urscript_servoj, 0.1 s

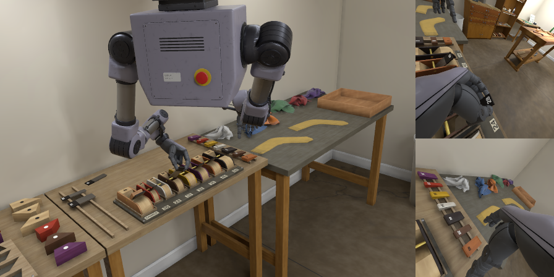R joints 31 -15 57 160 56 -163, 628 -9 1017, -6 4 -100, 99 -11 -6, 96, tips 15 -12 123, 26 105 124, 5 106 125, -16 106 122, -40 102 103. L joints -3 13 96 57 -101 -18, 288 197 984, -70 -32 -64, -62 71 32, 21, tips 15 -31 123, 22 -67 125, 5 -67 124, -12 -43 56, -28 -40 51. Torso joints 787. Base. Camera -1018 -349 1698, 88 28 -39, 28 -96 -6
servoj([0.5442, -0.2633, 0.9929, 2.7883, 0.9789, -2.8381]) # right
rq_move(0) # right
set_thumb([0.015, -0.012, 0.123]) # right
set_index([0.026, 0.105, 0.124]) # right
set_middle([0.005, 0.106, 0.125]) # right
set_ring([-0.016, 0.106, 0.122]) # right
set_little([-0.040, 0.102, 0.103]) # right
servoj([-0.0563, 0.2209, 1.6751, 0.9980, -1.7699, -0.3185]) # left
rq_move(199) # left
set_thumb([0.015, -0.031, 0.123]) # left
set_index([0.022, -0.067, 0.125]) # left
set_middle([0.005, -0.067, 0.124]) # left
set_ring([-0.012, -0.043, 0.056]) # left
set_little([-0.028, -0.040, 0.051]) # left
set_torso([0.787])
set_base([0.000, 0.000, 0.0000])

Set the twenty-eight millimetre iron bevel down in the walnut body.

servoj([-0.0454, 0.2179, 1.6524, 0.9939, -1.7595, -0.3304]) # left
rq_move(238) # left
set_thumb([0.023, -0.076, 0.096]) # left
set_index([0.020, -0.042, 0.115]) # left
set_middle([0.005, -0.043, 0.112]) # left
set_ring([-0.012, -0.042, 0.056]) # left
